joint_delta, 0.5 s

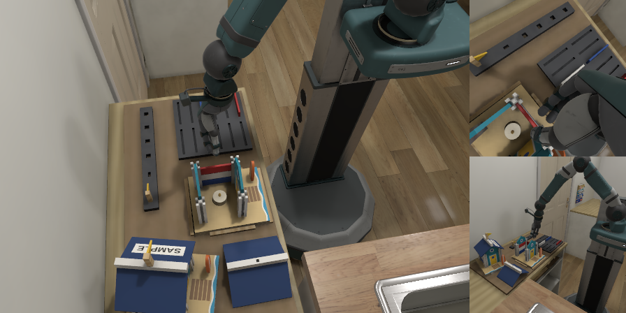R joints 76 39 106 29 95, 218 -494 1032, 61 1 -79, -77 -20 -60, 18, tips 15 30 124, 21 63 126, 4 63 125. Torso joints 807. Base. Camera 716 -543 1741, -54 11 -83, 19 98 1

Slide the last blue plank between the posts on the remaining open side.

R575485552399227498t500501500i500498500m500499500 B500500500
